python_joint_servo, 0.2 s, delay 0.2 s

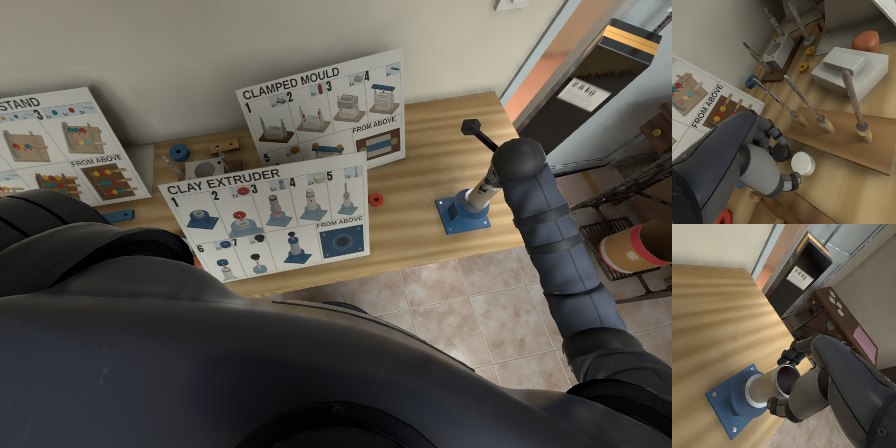R joints 23 26 -35 104 0 -93 67, 539 -221 178, 0 0 -100, 83 -56 0, 46, tips 14 16 125, 24 76 126, 6 76 126, -10 43 56, -22 42 51. L joints -43 33 57 62 95 -69 -93, 91 657 65, 1 0 -100, -98 20 -1, 28, tips 15 -17 125, 15 -76 126, 6 -43 75, -10 -40 66, -21 -39 59. Torso joints 893. Base. Head 18 68. Camera 105 18 758, 36 12 -93, 31 -95 0
right.servo_j([0.400, 0.450, -0.617, 1.811, -0.007, -1.629, 1.171])
right.gripper.move(0.046)
right.move_thumb(0.014, 0.016, 0.125)
right.move_index(0.024, 0.076, 0.126)
right.move_middle(0.006, 0.076, 0.126)
right.move_ring(-0.010, 0.043, 0.056)
right.move_little(-0.022, 0.042, 0.051)
left.servo_j([-0.744, 0.569, 1.002, 1.087, 1.665, -1.206, -1.629])
left.gripper.move(0.028)
left.move_thumb(0.015, -0.017, 0.125)
left.move_index(0.015, -0.076, 0.126)
left.move_middle(0.006, -0.043, 0.075)
left.move_ring(-0.010, -0.040, 0.066)
left.move_little(-0.021, -0.039, 0.059)
torso.move(0.893)
base.move(0.000, 0.000, 0.000)
head.move(0.314, 1.187)

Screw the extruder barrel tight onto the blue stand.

right.servo_j([0.422, 0.729, -0.667, 1.832, 0.510, -1.134, 0.544])
right.gripper.move(0.051)
right.move_thumb(0.015, 0.014, 0.125)
right.move_index(0.024, 0.079, 0.126)
right.move_middle(0.006, 0.080, 0.126)
right.move_ring(-0.010, 0.041, 0.064)
right.move_little(-0.022, 0.040, 0.057)
left.servo_j([-0.741, 0.571, 1.000, 1.082, 1.665, -1.206, -1.630])
left.gripper.move(0.029)
left.move_thumb(0.015, -0.016, 0.125)
left.move_index(0.015, -0.077, 0.126)
left.move_middle(0.006, -0.044, 0.075)
left.move_little(-0.022, -0.039, 0.060)
